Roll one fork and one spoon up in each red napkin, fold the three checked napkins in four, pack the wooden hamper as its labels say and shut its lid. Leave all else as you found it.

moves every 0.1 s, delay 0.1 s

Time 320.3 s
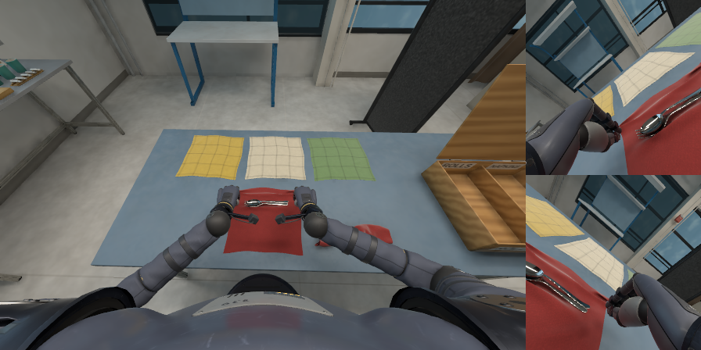C555 R539661334500595531500469595000t513545623i520552626m504551625r488551622l472552610e609614254 L478661336501595531494531405000t514457624i521449626m504449625r488450622l472447609e414625244 E500554

Lt503486495i499509497
Lt503486495
Lt502490496i500507497m500503498
Lt503493498i500506498m500503499
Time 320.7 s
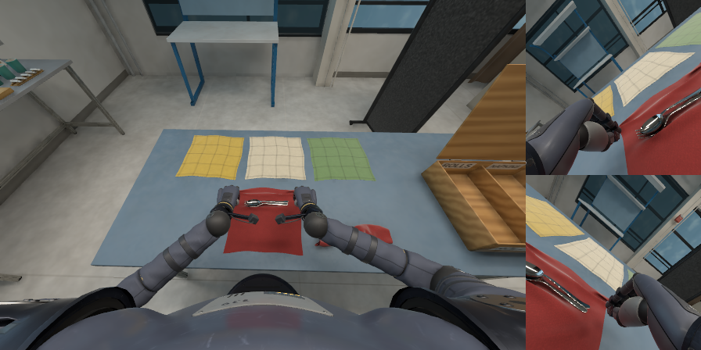C555 R539661334500595531500469595000t513545623i520552626m504551625r488551622l472552610e609614254 L478661336501595531494531405000t513456624i521449626m504449625r488450622l472447609e414625244 E500554

Lt503492497
Lt503493498i499503498m501502499
hold
Li499504498
Lt503491497i500504498
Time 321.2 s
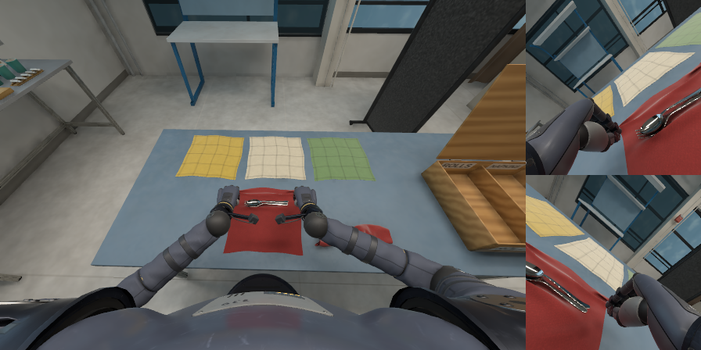C555 R539661334500595531500469595000t513545623i520552626m504551625r488551622l472552610e609614254 L478661336501595531494531405000t513457624i521450625m504450625r488450622l472447609e414625244 E500554

Lt503490497
Lt503491497
Lt502494498i499502499
Lt502495498
Lt502493498
Lt503488496i500505498m500503499
Lt503487496
Lt503490497i500504499m500502499
Lt502496499i499501500m500501500
Lt502497499i499500500
Lt502492498i499504499m500502499
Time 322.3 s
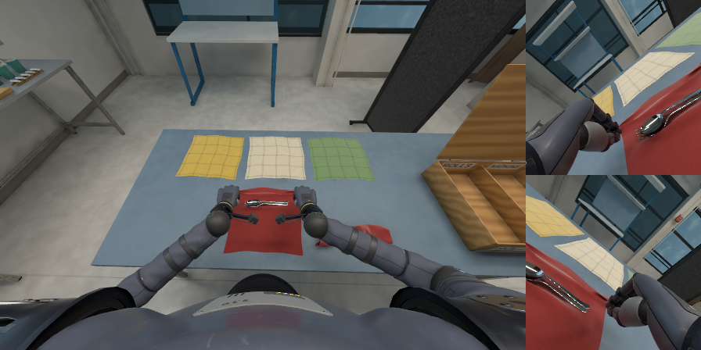C555 R539661334500595531500469595000t513545623i520552626m504551625r488551622l472552610e609614254 L478661336501595531494531405000t513457624i521449626m504449626r488450622l472447609e414625244 E500554

Lt502492497
hold
Lt502494498i500504499
Lt503491497i500504498
Li499505498
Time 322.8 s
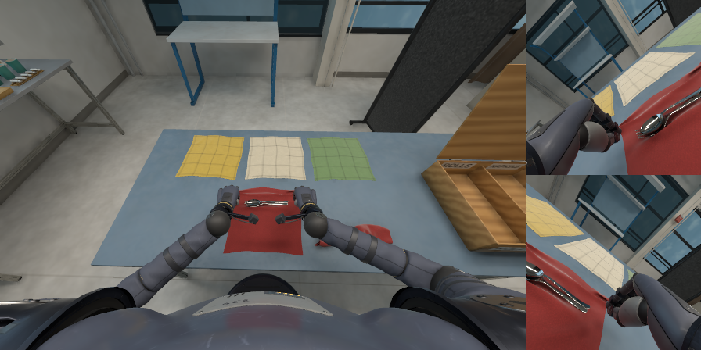C555 R539661334500595531500469595000t513545623i520552626m504551625r488551622l472552610e609614254 L478661336501595531494531405000t513457624i521450626m504450626r488450622l472447609e414625244 E500554

Lt503489496m500503498
Lt503488496i499507497
hold
Lt503488496i499508497
Lt503488495m501504498
Lt503489496
Li500508497
Li500509497
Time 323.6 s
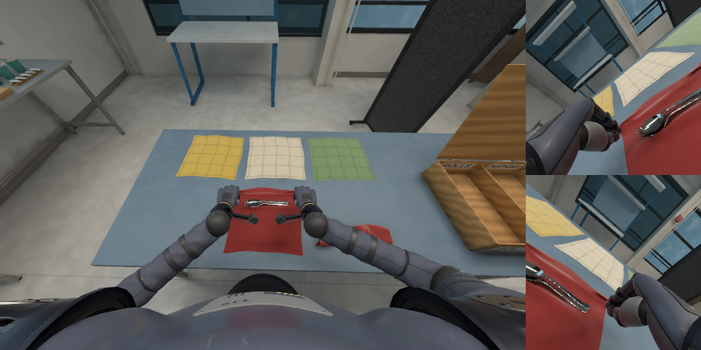C555 R539661334500595531500469595000t513545623i520552626m504551625r488551622l472552610e609614254 L478661336501595531494531405000t513455624i520448626m504449625r488450622l472447609e414625244 E500554

hold
Lt503490496i499508497
Lt502492497i499506497m500503498
Lm500503499
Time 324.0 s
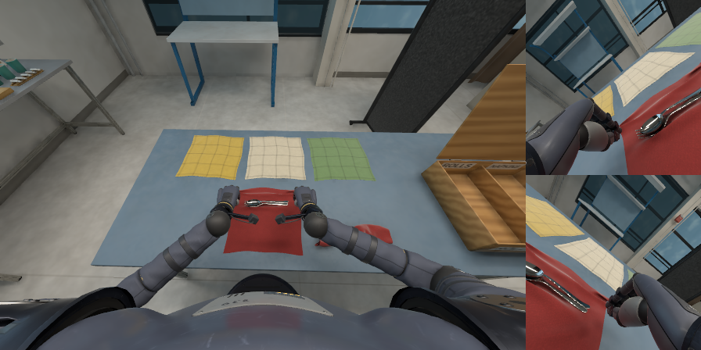C555 R539661334500595531500469595000t513545623i520552626m504551625r488551622l472552610e609614254 L478661336501595531494531405000t514455624i522449626m504449625r488450622l472447609e414625244 E500554

Lt503488495i499508496m500504498
Lt503485494i498510496m501505498
hold
R500500501t503514495i500489496l500501500 L500500501r500499500
R500500506498500500500t503507497i500494497m500499499r500503500l500503500 L500500506498500500500t503493497i500505498m500502498r500497500l500498500
R500500511497500500500t502497500i500504500m500503500r500505500l500505500 L501500511497500500500t502503500i501499499m499497499r500495500l500495500
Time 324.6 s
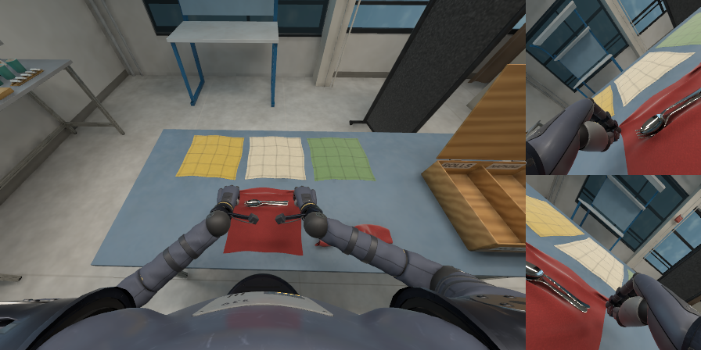C555 R539661334500595531500469595000t513545623i521552626m504551625r488551622l472553610e609614254 L478661336501595531494531405000t513455623i520448626m505449626r488449622l472447609e414625244 E500554

R500501514496500500500t501487501i500511501m500510501r500508499l500510500 L501501514496500500500t502513501i500490500m500491500r500492500l500491500
R500502515495500500500t501492501i500504500m500505501r500505500l500505500 L500502515495500500500t501508501i500495500m500495500r500495500l500495500
R500502516494500500500t500486501i500510500m500511501r500509500l499510500 L500502516494500500500t501514501i500489500m500489500r500491500l501492500e502497521
R499503516494500500500t500495500i500503499m500504500r500505500l500504500 L501503516494500500500t500506500i500496500m500495500r500495500l500495500e503497522
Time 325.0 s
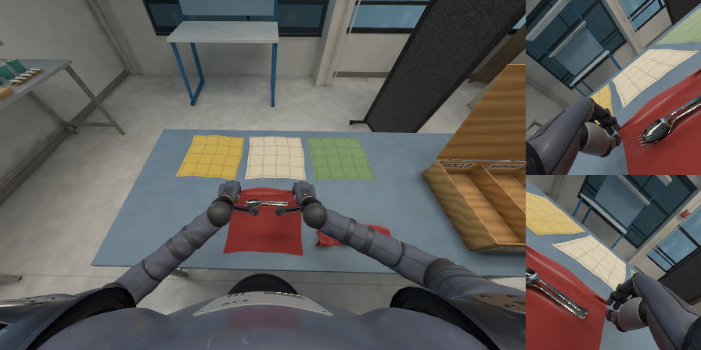C555 R539661339500597525500475597008t515536624i521559626m504559625r488558621l472561610e607614259 L478661341501597525494525403007t515463624i521442625m504442625r488442622l472439609e416625250 E500554

R500505516494500500500t500489500i500510499m500510500r500510500l501509500 L501505515493500500500t500511500i500490500m500490500r500490500l500489500
R500506516493500500500t500497500i500503500m500503500r500504500l501503500 L500507515493500501500t500504500i500496500m500496500r500495500l500495500
R500506514493500500500t500491500i500508500m500508500r500509500l500508500 L500507514494500501500t500508500i500492500m500492500r500491500l500492500
R500508512493500500500t500496500i500504500m500504500r500504500l500504500 L501508512493500500500t500504500i500496500m500496500r500496500l500497500
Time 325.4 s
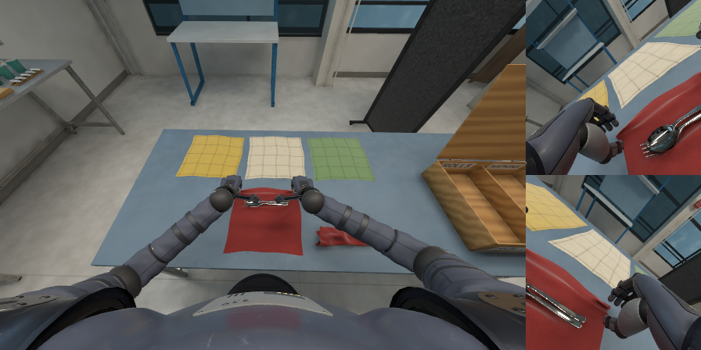C555 R539663345500599517500483599024t515527624i521566625m504567626r488567622l472569610e604613266 L478663346501599517494517402024t515473624i521434625m504434625r488433622l472431610e418624259 E500554

R500509511493500500500t500494500i500506500m500506500r500506500l500506499 L500508511493500500500t500506500i500494500m500494500r500494500l500494500
R500509509494500500500 L500508509494500500500
R500509507495500500500l500503500 L500509507495500500500
R500510505496500500500r500501500 L500510505496500500500
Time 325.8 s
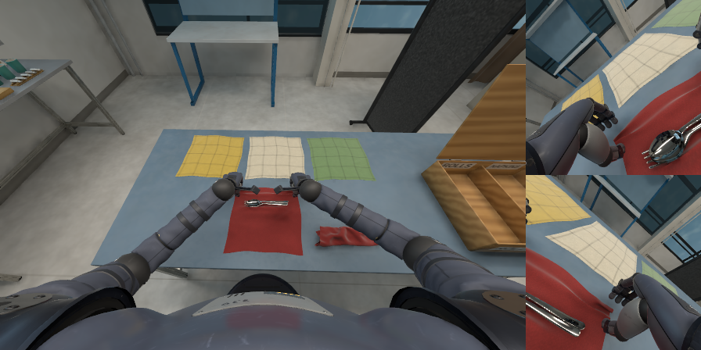C555 R539667350500600507500493600037t514521624i521573626m504573626r488573622l472575609e601612271 L478667351500600507494507400037t515479624i521427625m504427625r487426622l472424610e421623265 E500554

R500512503 L500512504
R500513502 L501513502
R500512501 L501512501
R500510501 L500510500
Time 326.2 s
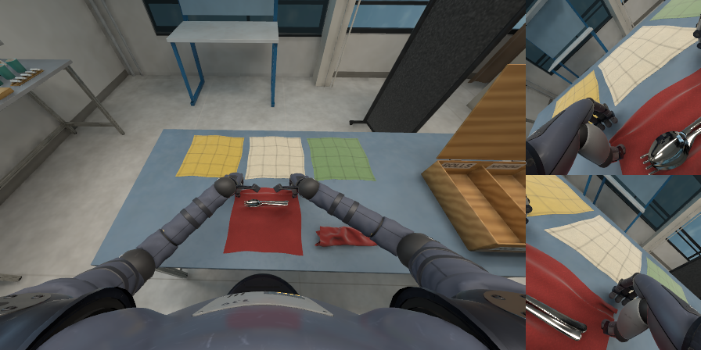C555 R539672352500600502500498600039t514520624i521574626m504574626r488575622l472577609e599613272 L479672353500600502494502400040t515480624i521426625m504425625r487425622l472423610e423623267 E500554

R500506500 L499506500
Rt501500500
hold
Rt501499500
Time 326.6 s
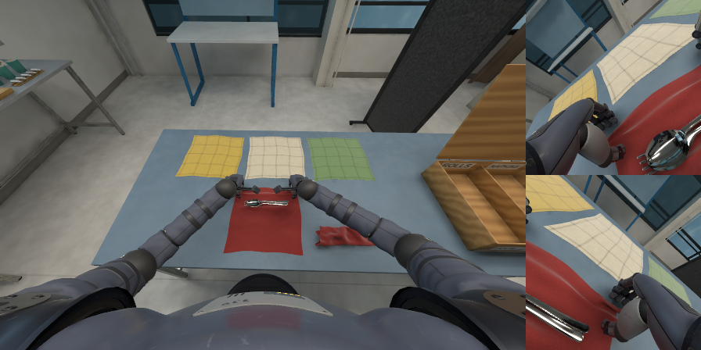C555 R539674353500600502500498600040t514520624i521574626m504574626r488575622l472577609e598614273 L479675354500600502494502400040t515480624i521426625m504425625r487425622l472423610e424623267 E500554

R499503500
Lt501501500
Rt501501500i500498500m500499500r500495500l500495500 Lt501499500i500501500r500504500l500504500
R500502499t502506499i500496499m500498499r500493500l500493500 L499502499t501494500i500503500m500501500r500506500l500506500
R500502498e502498500 L499502498t501493500
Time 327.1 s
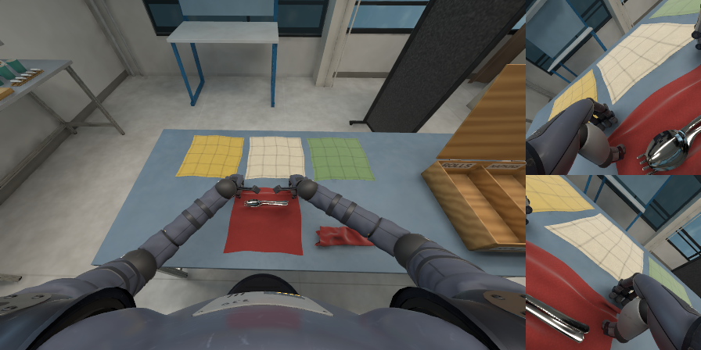C555 R539674353500600502500498600039t514520624i521573626m504574626r488572622l472574609e598614273 L479674354500600502494502400039t515480624i521426625m504425625r487427622l472425610e424623267 E500554

R501502497501500500500t501507499i500497499m500498499r500497500l500497500 L499502498t501493499i500503499m500502500r500503500
Rt501503500 L499502498501500500500t500495499i500503499m500502500r500503500l500502500
R501501498501500500500t500503500i500498500m500498500r500499500l500499500 L500502498t500496500i500503500m500503500l500502500
R501501498r500499500l500499500 L500501498501500500500t500498500m500502500l500502500
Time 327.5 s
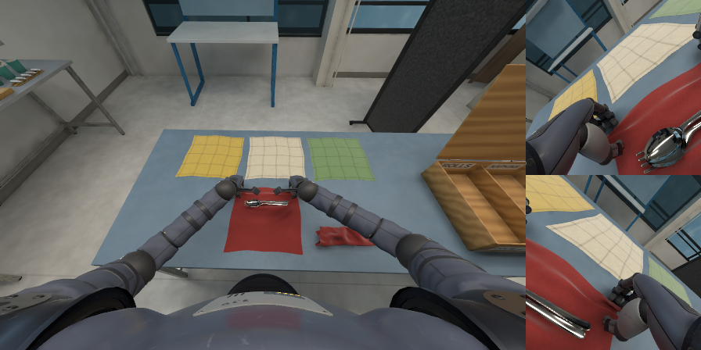C555 R539675352500600503500497600030t515526623i521569624m504572624r488568622l472570609e599614272 L478675353501600503494503400029t516473623i521430625m504428625r487432622l472429610e423624266 E500554

R500502497t500503500i500498500m500498500r500498500l500498500 L500501498t500497500i500502500m500502500r500501500l500502500
R500501498501500500500i500498500l501498500 L499502498501500500500t500496500i500503500m500502500r500502500l500503500
R501501498t500502500i500498500m500498500r500498500l501498500 L499501497m500502500r500503500
R501501498r500498500l500498500 L499502497501500500500i500502500m500502500r500503500l500503500
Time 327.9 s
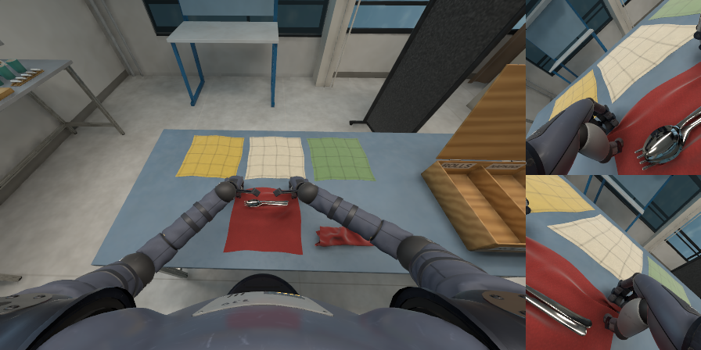C555 R539675351500600504500496600024t515529623i521567625m504569624r488566622l472568609e599614271 L478675352501600504494504400022t516469623i521433625m504431625r488434622l472432610e423624265 E500554

R500501498501500500500t500501500i500498500m500498500l500498500 L500502498t500497499i500503499m500503499r500503500l500503500
R500501498t500501500r500498500l500498500 L500502498m500503500
R500501497i500498500m500498500 L500501498501500500500i500502500
R500501498501500500500l500499500 L499501498r500501500
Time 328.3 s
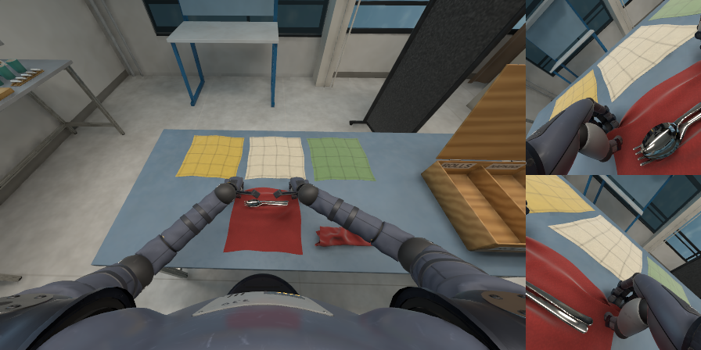C555 R539675350500600505500495600019t515532622i521565625m504567624r488563622l472565609e599614270 L478675351501600505494505400016t516466623i521436624m504434625r488437622l472436610e423624264 E500554

Rt500500501r500499500l500499500 Lt500499500i500501500m500501500l501501500
Ri500499500m500499500r500499500l500498500 Lr500501500
Rt500501500i500498500m500498500r500498500 Li500501500m500501500r500501500l500501500
Rl500498500 Li500501500r500501500l500501500
Rt500501500i500498500m500498500r500498500 Lt500499500m500501500r500501500
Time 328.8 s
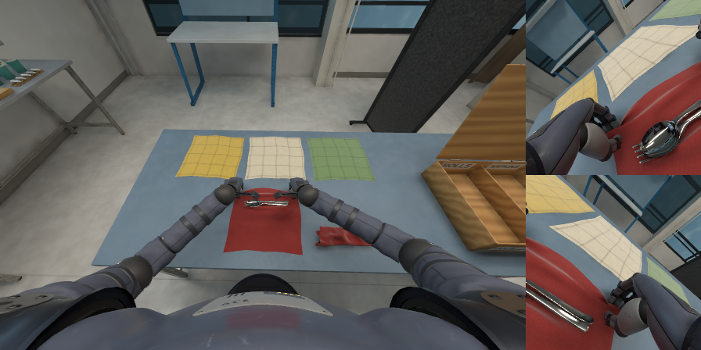C555 R539675349500600506500494600015t515534623i521563625m504565624r488561622l472563609e600614270 L478675351501600505494505400013t516464622i521438625m504435625r488439622l472437610e422624263 E500554

R500501500t500501500 Li500501500r500501500l500501500
Rt500504500i500498500m500498500l500499500 L500501499t500497500i500502500m500502500
R500502500499500499500t501504499i500497499m500498500r500499500 Lt500497500r500501500
R500502499498500499500t501504499m500498500r500498500l500498500 L500501499t500497499i500503499r500501500l500501500
R500501499498500500500i500497500m500498500 L500501499t500497499m500502499r500502500l500502500
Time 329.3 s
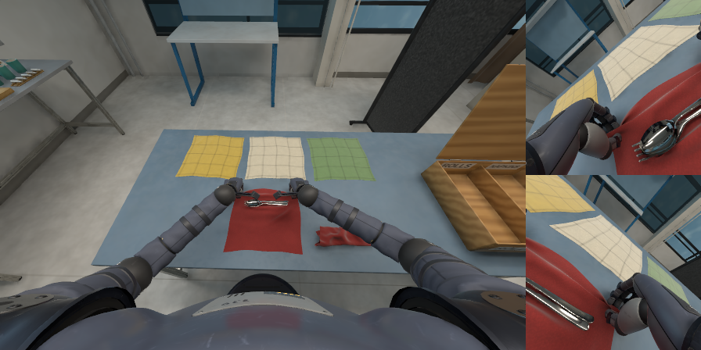C555 R539675349500600505500495600008t516537622i521559624m504562625r488559622l472561609e600614270 L478675350501600505494505400008t516461622i521440624m504437625r488440622l472438610e422624263 E500554

R500501499t500502500 L500501499i500502500
R501501499499501500500r500499500l500499500 L500500498
R501501498t500502500i500498500m500498500r500498500l500498500 L500500498
R500501498499500500500t500502500 Lr500501500l500501500
